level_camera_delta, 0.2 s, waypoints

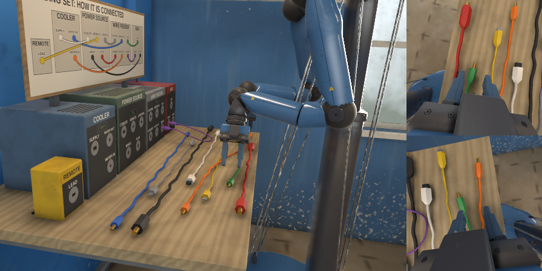R 210 358 1483, 8 87 49, 99 0 -16, 39. L 108 355 994, -10 86 -50, -98 0 19, 39. Base. Camera 427, 1 26 97, 100 -5 0

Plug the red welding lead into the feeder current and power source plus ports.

R501499498500500500500 L500501498500500500500 B488536500
